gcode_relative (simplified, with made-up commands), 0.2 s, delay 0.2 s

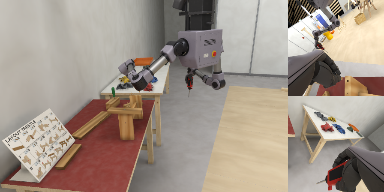R 380 -300 180, 0 0 -100, 97 -26 0, 31, tips -7 20 121, 22 62 123, 5 70 125, -14 78 122, -32 66 110. L 353 333 277, 4 -7 -100, 25 97 -6, 0, tips 16 -39 124, 21 -52 125, 5 -52 125, -12 -43 56, -28 -40 51. Base. Camera -1009 1213 801, 78 -53 -34, -58 -81 -6

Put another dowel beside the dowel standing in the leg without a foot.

T1 G91 G1 X0.0 Y0.0 Z0.0 A0.0 B0.0 C0.0 S16.2
T2 G91 G1 X-2.8 Y2.5 Z-8.2
